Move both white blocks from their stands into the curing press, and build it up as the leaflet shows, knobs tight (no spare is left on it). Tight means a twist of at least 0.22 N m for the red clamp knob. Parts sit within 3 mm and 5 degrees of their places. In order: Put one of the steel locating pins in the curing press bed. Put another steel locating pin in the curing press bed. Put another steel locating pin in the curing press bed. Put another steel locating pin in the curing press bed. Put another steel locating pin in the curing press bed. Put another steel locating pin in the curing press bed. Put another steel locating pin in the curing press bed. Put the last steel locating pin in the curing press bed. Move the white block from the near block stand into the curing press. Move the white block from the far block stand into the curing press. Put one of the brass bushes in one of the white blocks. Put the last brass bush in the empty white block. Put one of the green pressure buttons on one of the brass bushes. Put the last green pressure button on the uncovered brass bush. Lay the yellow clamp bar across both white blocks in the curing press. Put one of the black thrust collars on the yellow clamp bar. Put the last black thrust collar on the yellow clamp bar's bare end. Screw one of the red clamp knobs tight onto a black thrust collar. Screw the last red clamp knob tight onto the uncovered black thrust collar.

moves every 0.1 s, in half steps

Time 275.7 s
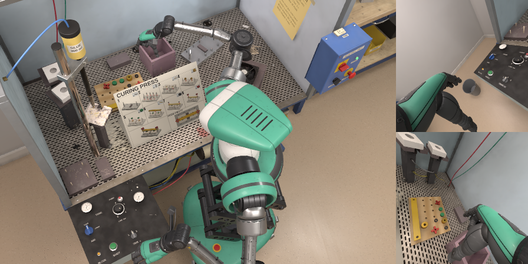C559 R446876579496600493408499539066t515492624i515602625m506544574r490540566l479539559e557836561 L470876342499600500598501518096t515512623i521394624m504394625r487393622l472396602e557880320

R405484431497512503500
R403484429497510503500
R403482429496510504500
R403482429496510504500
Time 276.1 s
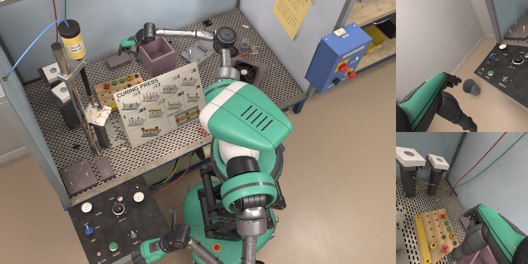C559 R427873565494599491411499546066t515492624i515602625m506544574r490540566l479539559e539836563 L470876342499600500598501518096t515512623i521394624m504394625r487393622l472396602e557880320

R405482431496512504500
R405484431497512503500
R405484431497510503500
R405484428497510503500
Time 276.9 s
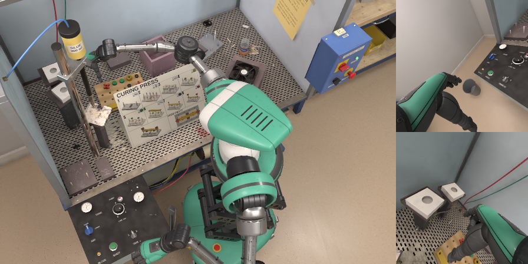C559 R388866536490599486419500559066t515492624i515602625m506544574r490540566l479539559e497839551 L470876342499600500598501518096t515512623i521394624m504394625r487393622l472396602e557880320

R405486431497510503500
R408486434497510503500
R416488439497510503500
R431492450499508504500
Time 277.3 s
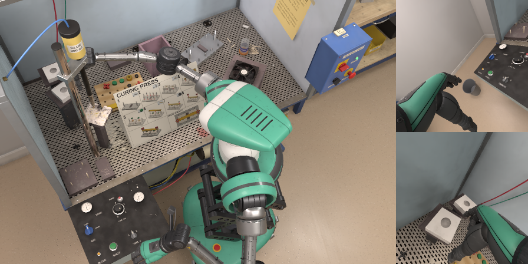C559 R370864523488598484423501564066t515492624i515602625m506544574r490540566l479539559e478837534 L470876342499600500598501518096t515512623i521394624m504394625r487393622l472396602e557880320

R448494464499506504500
R464498477500504503500
R475500483500504503500
R487500490
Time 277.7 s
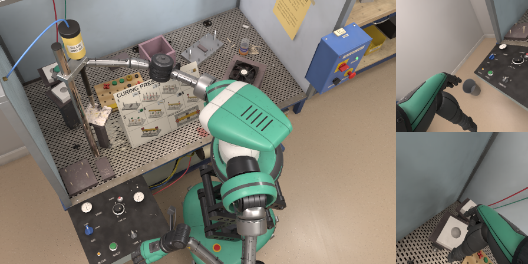C559 R363864517486598484425500566066t515492624i515602625m506544574r490540566l479539559e471836523 L470876342499600500598501518096t515512623i521394624m504394625r487393622l472396602e557880320

R494500497
hold
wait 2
Ri501500500m500500501
Rt500499500i503501500m499501512
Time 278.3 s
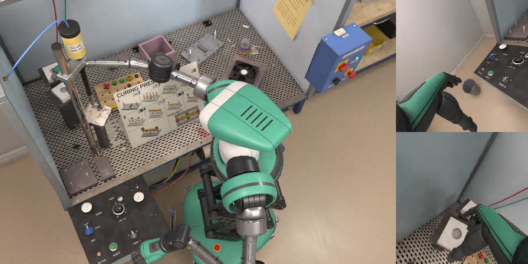C559 R363864517486598484425500567066t515492624i515602625m506544575r490540566l479539559e471836522 L470876342499600500598501518096t515512623i521394624m504394625r487393622l472396602e557880320

Rt500498500i506503500m498514535
Rt500497499i507504499m499537546
Rt500497499i506503499m501557535
Rm502546515
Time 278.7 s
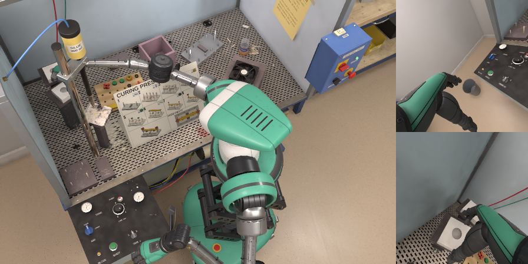C559 R363864517486598484425500567093t515488623i523603625m506590626r490540566l479539559e471836522 L470876342499600500598501518096t515512623i521394624m504394625r487393622l472396602e557880320

Ri501503499m501527502
hold
hold
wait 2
R500516503500502500500t500504502i500498501m500496500
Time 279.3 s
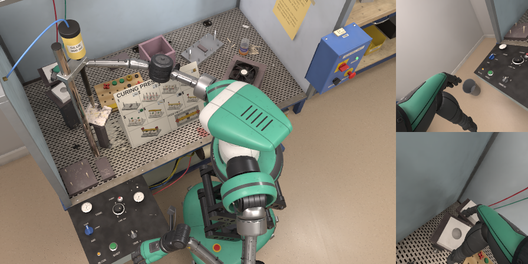C559 R363864517486598484425500567096t515488623i523604625m506606626r490540566l479539559e471836522 L470876342499600500598501518096t515512623i521394624m504394625r487393622l472396602e557880320

R499530504t500509502m500498500
R499536504t500503501
R500528503t500503501m500499500
R501524501t500507502i500497501m500496500r500501498l500501499e501502507
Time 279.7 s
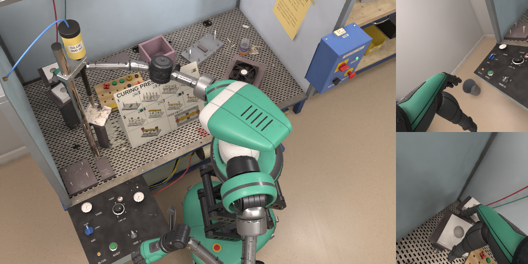C559 R362870518486598484426500567094t515493625i523602626m506603626r490540566l479539559e471839523 L470876342499600500598501518096t515512623i521394624m504394625r487393622l472396602e557880320

R501520499t500514503i500494502m500493501r500500497l500500497
R501514499500502500500t500497499i501500500m501500500r500500501l500500501
R500510500t500491498i500503499m500502500
Rm500503499r500500502l500500502
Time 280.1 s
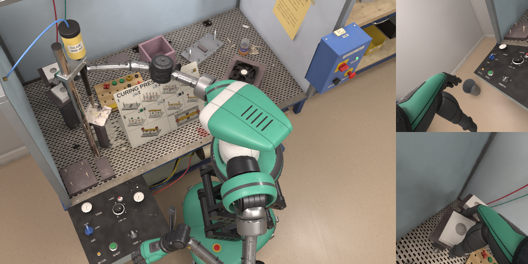C559 R362873518486598485427500568090t515496625i524600626m506601626r490540566l479539559e472839524 L470876342499600500598501518096t515512623i521394624m504394625r487393622l472396602e557880320

Rt500496499
hold
Rt500505500i500496500m500495500
hold
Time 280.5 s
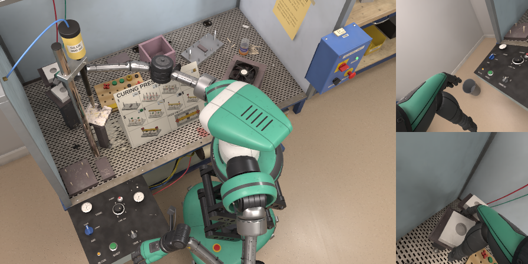C559 R362873518486598485427500568089t515495625i523599626m506599625r490540566l479539560e472839523 L470876342499600500598501518096t515512623i521394624m504394625r487393622l472396602e557880320

Rt500504500i500496500m500495500
Rt500504500i500496500m500495500
Rt500505500i500496500m500495500
Ri500496500m500499500
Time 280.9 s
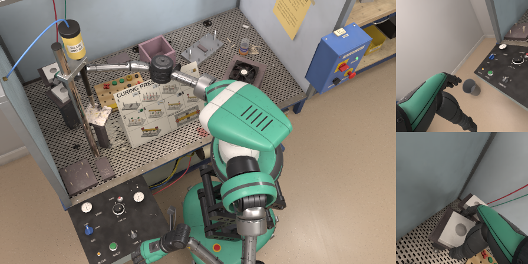C559 R362873518486598485427500568080t515500625i523594626m506594625r490540566l479539560e472839523 L470876342499600500598501518096t515512623i521394624m504394625r487393622l472396602e557880320

Rt500504500i500496500m500501500
Rt500499500
Rt500510501m500494500r500500499l500500499
Rt501522500i500492501m500488500r500500497l501500497
Rt502532498i499487501m500485499
Ri499486501r500500497l501501497
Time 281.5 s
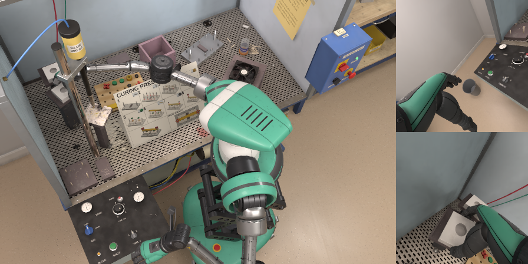C559 R362873518486598485427500568074t515504625i523592626m506592625r490540564l479539557e472839523 L470876342499600500598501518096t515512623i521394624m504394625r487393622l472396602e557880320

R500498500i499485500m500485498r500500497l501500497
R500496500r500500497l500500498
R500490500t501529497r500500497l500500498
R501482499
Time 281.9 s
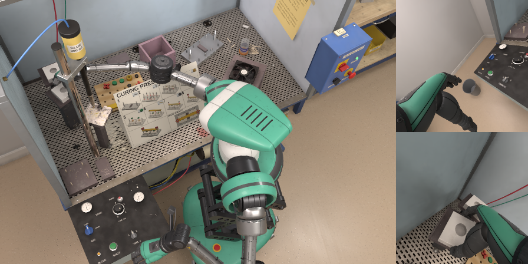C559 R362873518486598485427500568073t515504625i523592626m506592625r490540561l479539555e471839523 L470876342499600500598501518096t515512623i521394624m504394625r487393622l472396602e557880320

R511476506r500501497l500501498
R528478520
R550478540
R569480556r499501499l500501499
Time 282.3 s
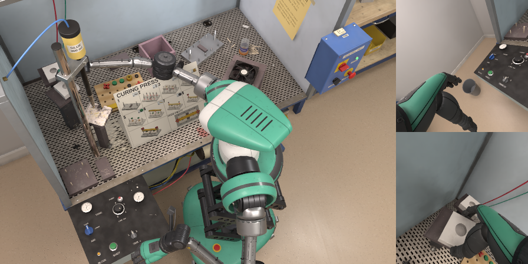C559 R367869522485598485427500568073t515504625i523592626m506592625r490541557l479540552e475838530 L470876342499600500598501518096t515512623i521394624m504394625r487393622l472396602e557880320

R584480566
R592482572
R595484572r500501499l500501499
R595484572
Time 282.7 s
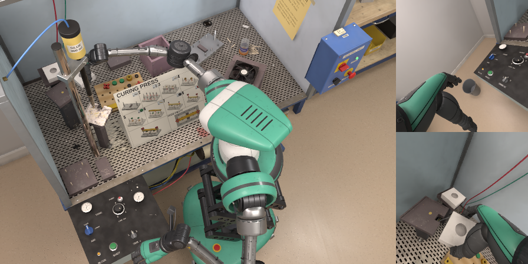C559 R385866535485598485427499568073t515504625i523592626m506592625r490542557l478542552e491839547 L470876342499600500598501518096t515512623i521394624m504394625r487393622l472396602e557880320

R595488572
R594488573
R594490573
R594492573
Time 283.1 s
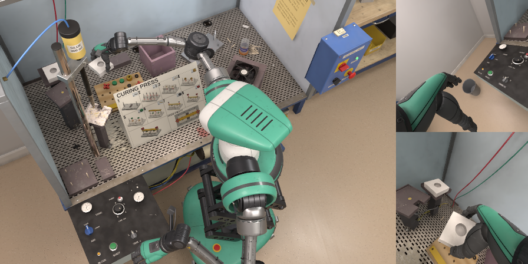C559 R401864548485598485427499568073t515504625i523592626m506592625r490542556l478542551e510839559 L470876342499600500598501518096t515512623i521394624m504394625r487393622l472396602e557880320

R595494572
R594496573e603492523
R594496573e597498514
R594500573
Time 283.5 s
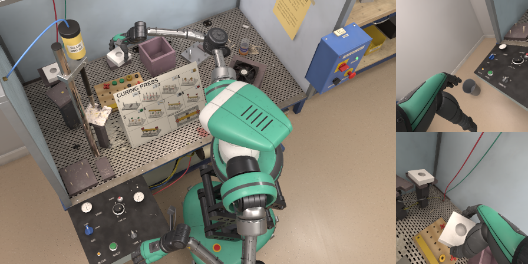C559 R422863565485598485427499568073t515504625i523592626m506592625r490542556l478542551e531837563 L470876342499600500598501518096t515512623i521394624m504394625r487393622l472396602e557880320

R595502572
R595504572
R594506573
R592508572
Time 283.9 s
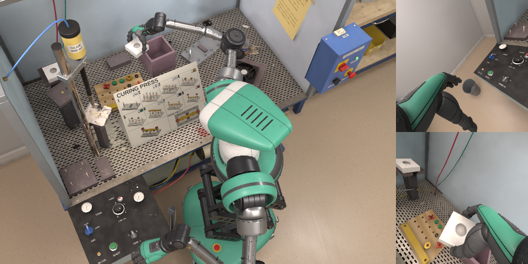C559 R441864579485598485427500568073t515504625i523592626m506592625r490542556l478542551e550837562 L470876342499600500598501518096t515512623i521394624m504394625r487393622l472396602e557880320

R592510572e572512483
R592514572e565516481
R592518572e563516478
R592522569e554514478
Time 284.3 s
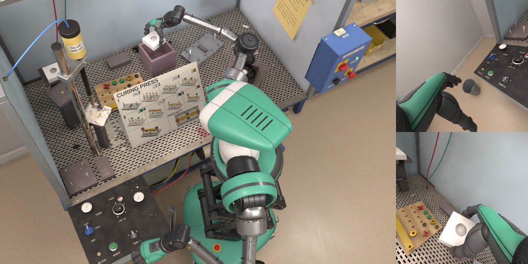C559 R457867592485598485426500568073t515504625i523592626m506592625r490542556l478542551e564839558 L470876342499600500598501518096t515512623i521394624m504394625r487393622l472396602e557879320

R592526569
R590530569
R588534568
R587540566
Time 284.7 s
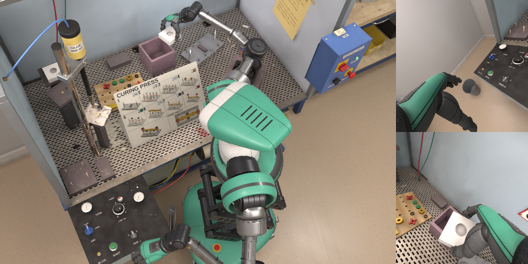C559 R478873608485598485426500568073t515504625i523592626m506592625r490542556l478542551e573842554 L470876342499600500598501518096t515512623i521394624m504394625r487393622l472396602e557880320

R585548565
R581556563
R577564559
R573572555
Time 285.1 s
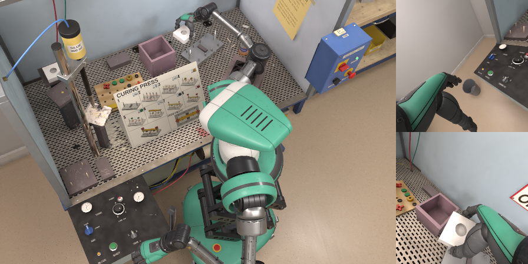C559 R494885621485598484426500568073t515504625i523592626m506592625r490542556l478542551e577847551 L470876342499600500598501518096t515512623i521394624m504394625r487393622l472396602e557880320

R566580550
R557590542
R546596533
R536598526
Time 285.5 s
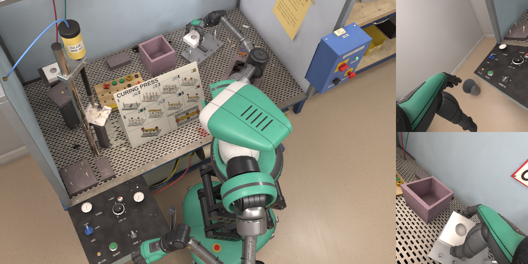C559 R506903630485598484427500568073t515504625i523592626m506592625r490542556l478542551e576855551 L470876342499600500598501518096t515512623i521394624m504394625r487393622l472396602e557880320

R522588517
R513572510
R506554503
R504540501
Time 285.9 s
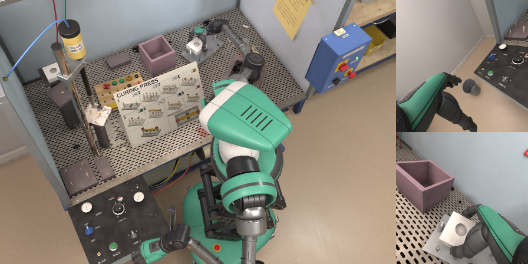C559 R510919633485598485427500568073t515504625i523592626m506592625r490542556l478542551e572862551 L470876342499600500598501518096t515512623i521394624m504394625r487393622l472396602e557880320

R501526501t503529497r500501500
R500514500
hold
R500500500
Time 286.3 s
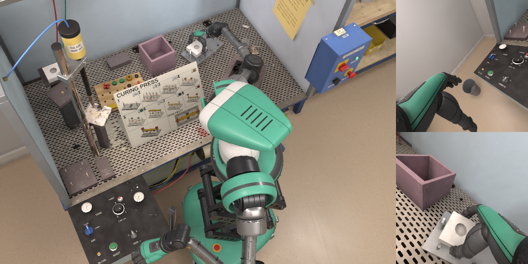C559 R510923633485598485427499568073t516504625i523592626m506592625r490543556l478542551e571863550 L470876342499600500598501518096t515512623i521394624m504394625r487393622l472396602e557880320

hold
hold
hold
R503502500500498500500t500529497
R503506500499496501500
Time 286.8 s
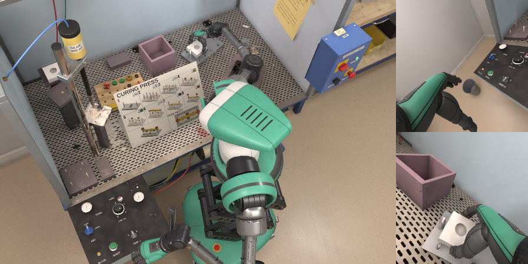C559 R510923633485598485426499567073t516504624i523592626m506592625r490543556l478542551e571864551 L470876342499600500598501518096t515512623i521394624m504394625r487393622l472396602e557880320

R503506500
R500506500
R499506499
R499506499
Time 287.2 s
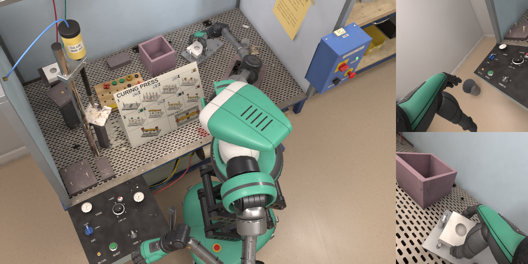C559 R510925633485598484425499567073t515504624i523592626m506592625r490543556l478542551e570865551 L470876342499600500598501518096t515512623i521394624m504394625r487393622l472396602e557880320

hold
hold
hold
R500500497500502500500
R497504494
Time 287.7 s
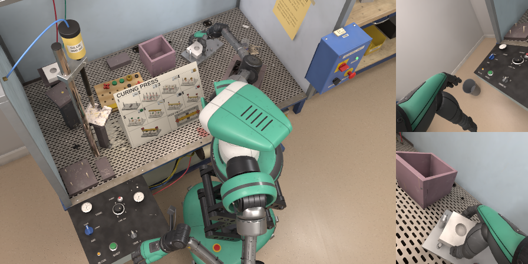C559 R510925633485598484426499567073t515504624i523592626m506592625r490543556l478542551e570865551 L470876342499600500598501518096t515512623i521394624m504394625r487393622l472396602e557880320

R497508494500502500500
R497508497
R499508499
R500508500
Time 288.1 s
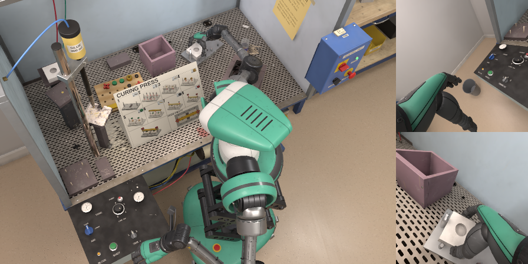C559 R509927632485598484426499568073t515504624i523592626m506592625r490543556l478542551e570866550 L470876342499600500598501518096t515512623i521394624m504394625r487393622l472396602e557880320

R501510501
R501510501
R500508500
hold
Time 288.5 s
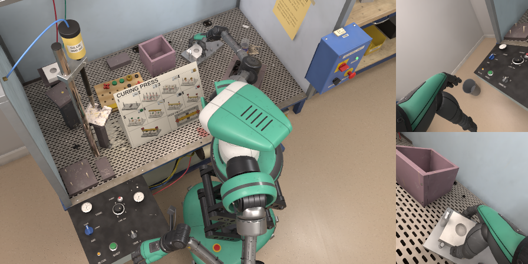C559 R509929632485598484426500568073t515504624i523592626m506592625r490543556l478542551e569867550 L470876342499600500598501518096t515512623i521394624m504394625r487393622l472396602e557880320

hold
Rt502524499i500489500m499488499
Rt501509500i500496500m500495500
Rt500499500i500501500m500501500
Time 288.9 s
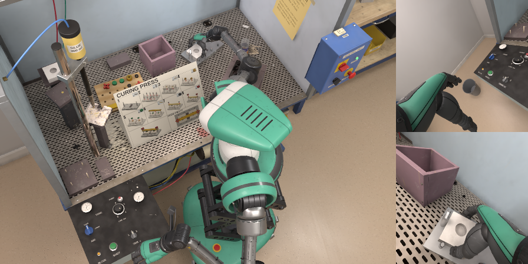C559 R509929632485598484426499568075t515503624i524592625m506592625r490543556l478542551e569867550 L470876342499600500598501518096t515512623i521394624m504394625r487393622l472396602e557880320

Rt500499500i500501500
Rt500499500i500502500m500502500
Rt500499500i500502500m500502500
Rt500495500i500505500m500505500r500500501l500500501
Rt500494500i500505500r500499502l501498503
Ri500502500r500498506l501497504
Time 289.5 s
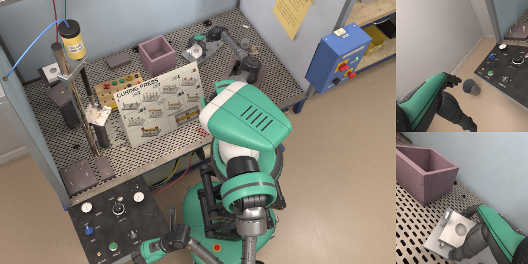C559 R509929632485598484426499568088t515496624i524599625m506598625r490542558l478541553e569867550 L470876342499600500598501518096t515512623i521394624m504394625r487393622l472396602e557880320

Rr500499504l500499504
Rl500500503
R500490500t500501500r500500502l500500503
R500478500t500498500i500502500m500502500
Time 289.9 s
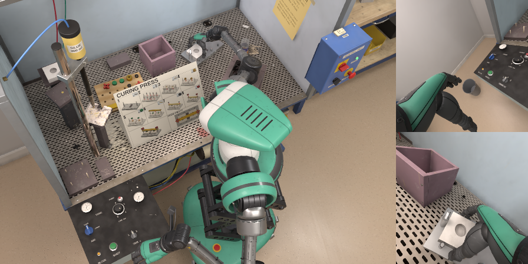C559 R509929632485598484426499568089t515495624i524598625m506599625r490541562l478540557e570866550 L470876342499600500598501518096t515512623i521394624m504394625r487393622l472396602e557880320

R499462499t500497500i500503500m500503500r500500502
R496450496i500503500r500500502l501500501
R485432490503494500500r500500502l501500501
R469418483507490499500
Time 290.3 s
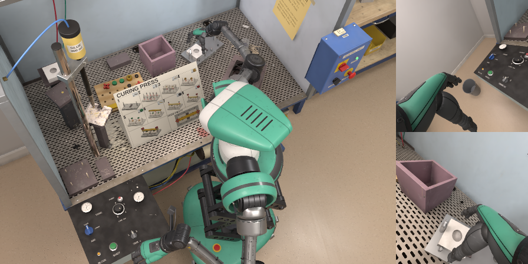C559 R507917631485598485425498566095t515492624i524602625m506601625r490541565l479540559e573862550 L470876342499600500598501518096t515512623i521394624m504394625r487393622l472396602e556880320

R451412472510484499500r500499501l500499501
R438416462511480497500r500499501
R428424455513476499500
R421432454516472499500e494482508
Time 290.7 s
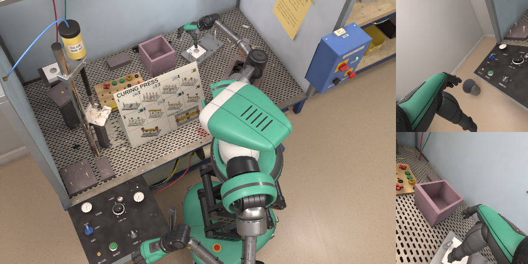C559 R497902625488599491417495556095t515492624i524602625m506601625r490540566l479539560e575855551 L470876342499600500598501518096t515512623i521394624m504394625r487393622l472396602e557880320

R416442451517470497500e487488510
R413448448517470497500e483490514
R410454445518470499500
R410458445518470499500
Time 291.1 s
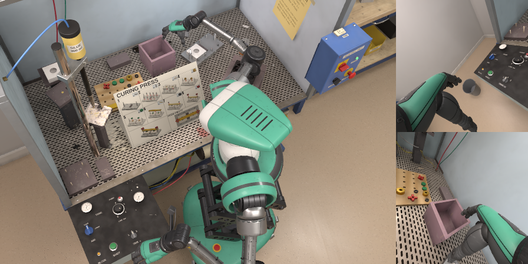C559 R477890613490599503407490534095t515492624i524602625m506601625r490540566l479539560e572853553 L470876342499600500598501518096t515512623i521394624m504394625r487393622l472396602e557880320

R407462442518468499500
R407466442518468499500
R406470441518468499500
R407472442520468497500e449488522
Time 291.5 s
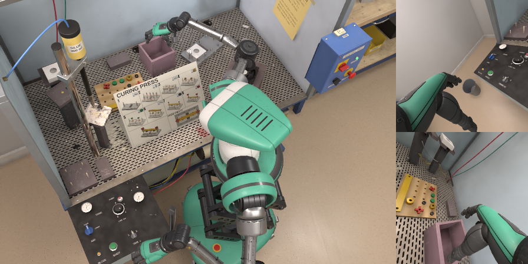C559 R459884602490598514401488511095t515492624i524602625m506601625r490540566l479539560e564849558 L470876342499600500598501518096t515512623i521394624m504394625r487393622l472396602e557880320

R406476444520466497500e442494520
R405478442521466499500
R406482441518468499500
R406480441518468499500
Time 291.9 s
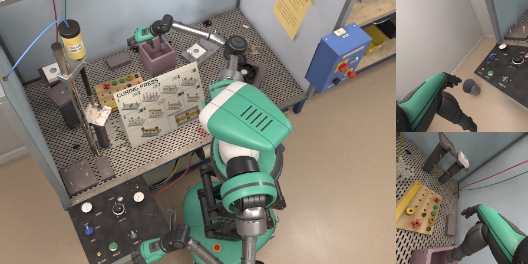C559 R442880592488596524401490490095t515492624i524602625m506601625r490540566l479539560e551847562 L470876342499600500598501518096t515512623i521394624m504394625r487393622l472396602e556880320

R406484441520468497500
R406486441521468499500
R406490441521466499500
R409492444520468500500
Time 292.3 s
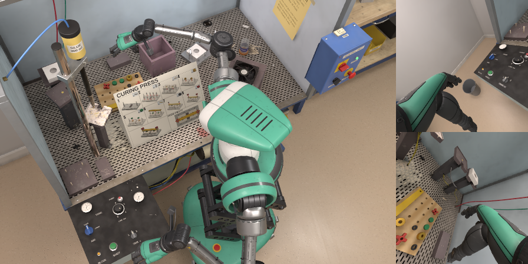C559 R420877579482592535407496463095t515492624i524602625m506601625r490540566l479539560e536842563 L470876342499600500598501518096t515512623i521394624m504394625r487393622l472396602e556880320

R419496448518470499500
R433502457516476499500
R458504474510484499500
hold
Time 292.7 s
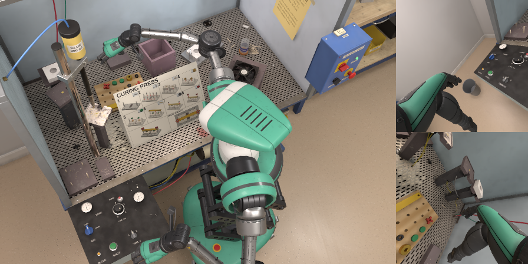C559 R408877572477588541414501450095t515492624i524602625m506601625r490540566l479539560e523840562 L470876342499600500598501518096t515512623i521394624m504394625r487393622l472396602e556880320

R499498499
R503498500
hold
B502501500
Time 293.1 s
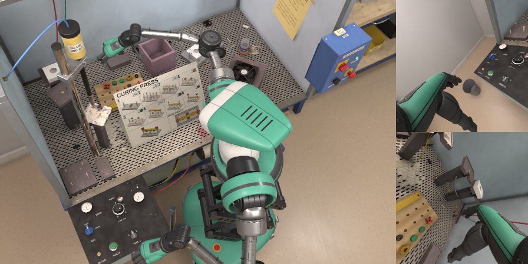C559 R408877572477588541414500450095t515492624i524602625m506601625r490540566l479539560e522840562 L470876342499600500598501518096t515512623i521394624m504394625r487393622l472396602e556880320

B509503500
B519507500
B528511500
B534513500
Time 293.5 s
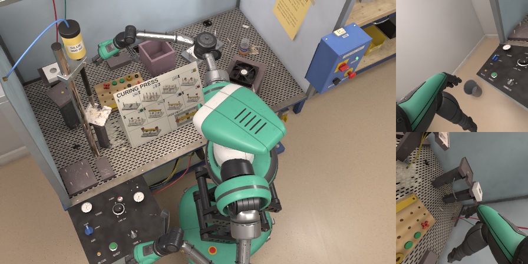C559 R403877568476588540414500450095t515492624i524602625m506601625r490540566l479539560e517840558 L465876339499600499598501518096t515512623i521394624m504394625r487393622l472396602e551880316

B536514500
B534513500
B527510500
B518506500
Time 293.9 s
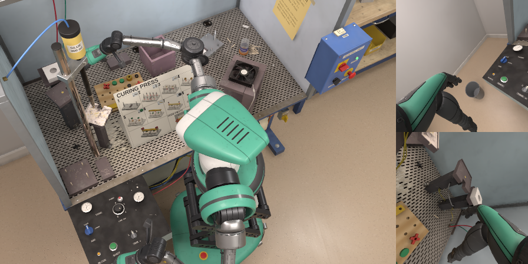C559 R388877560477588541414501450095t515492624i524602625m506601625r490540566l479539560e504840551 L450877330500600500598500518096t515512623i521394624m504394625r487393622l472396602e538880309

hold
hold
hold
hold
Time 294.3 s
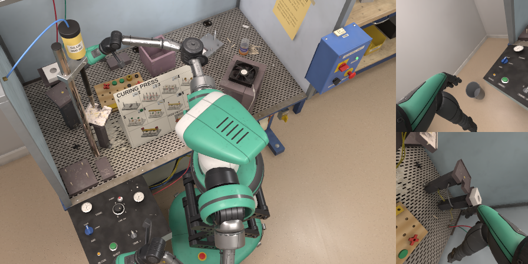C559 R389877560477588540413500450095t515492624i524602625m506601625r490540566l479539560e502840550 L451876331499600500598501518096t515512623i521394624m504394625r487393622l472396602e536880308

hold
R490482496
R483460494
R463444485
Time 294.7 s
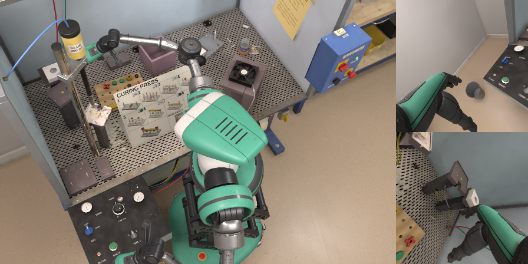C559 R386872559477588540414500450095t515492624i524602625m506601625r490540566l479539560e501840550 L450876330499600500598501518096t515512623i521394624m504394625r487393622l472396602e536880308

R440442475
R417450466
R406460463
R402472462
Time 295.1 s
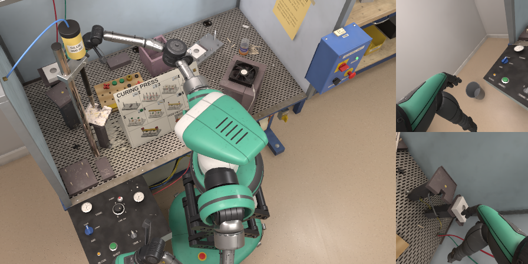C559 R372863553477589540414500450095t515492624i524602625m506601625r490540566l479539560e484836544 L450876330499600500598501518096t515512623i521394624m504394625r487393622l472396602e536880308

R402480462
R407490465501498501500e408480428
R418498468e416484425
R437504475e436488434
